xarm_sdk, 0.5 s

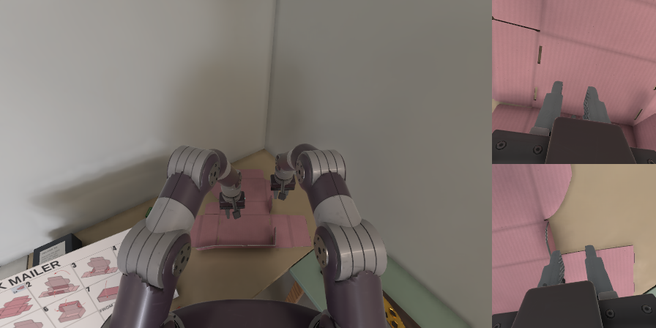R 575 -147 104, 11 -3 -99, 1 -100 4, 30. L 488 55 87, 0 0 -100, 6 -100 0, 30. Base. Camera 26 0 820, 72 0 -69, 1 -100 0
right.set_servo_cartesian([574.8, -146.8, 104.4, 177.9, -6.0, 0.9])
right.set_gripper_position(269)
left.set_servo_cartesian([487.7, 55.3, 87.2, -179.8, -0.1, 3.3])
left.set_gripper_position(273)
base.move(0.0, 0.0, 0.0)

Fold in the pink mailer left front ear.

right.set_servo_cartesian([504.6, -69.1, 108.0, 179.4, -1.6, 9.5])
left.set_servo_cartesian([445.1, 95.4, 109.3, -179.9, 0.2, 34.7])
base.move(-0.1, 0.1, 0.0)
